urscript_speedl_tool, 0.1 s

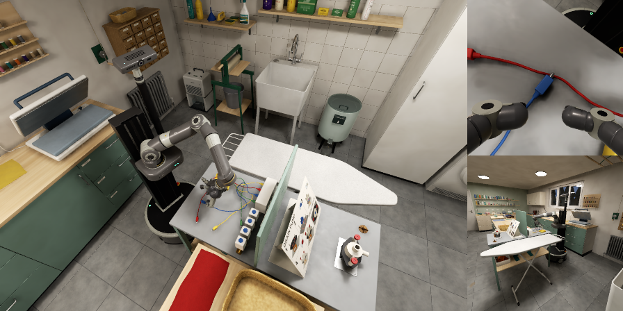R -214 1195 693, -50 86 4, -10 -11 99, 33, tips 0 -29 157, 30 125 157, 0 27 160, -30 124 157. Base. Camera 2134, -3 75 66, 100 4 0

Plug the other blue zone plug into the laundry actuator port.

speedl(in_tool([0.020, 0.000, 0.102, 0.05, 0.05, -0.01]), a=5)
rq_move(200)
set_thumb([0.000, 0.000, 0.000])
set_index([0.000, 0.000, 0.000])
set_middle([0.000, 0.000, 0.000])
set_ring([0.000, 0.000, 0.000])
set_base([0.000, 0.000, 0.00])
